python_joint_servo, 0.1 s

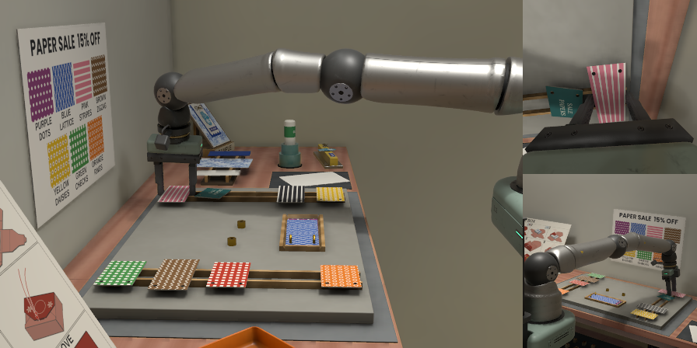R joints 8 80 -33 25 25 73 71, 765 -223 41, 4 -17 -98, 100 0 4, 58. Torso joints 519. Base. Camera 490 1142 422, 6 -97 -24, -100 -6 -1
arm.servo_j([0.139, 1.404, -0.578, 0.430, 0.429, 1.275, 1.240])
arm.gripper.move(0.058)
torso.move(0.519)
base.move(0.000, 0.000, 0.000)

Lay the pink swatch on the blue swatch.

arm.servo_j([0.139, 1.404, -0.578, 0.429, 0.429, 1.277, 1.240])
arm.gripper.move(0.055)
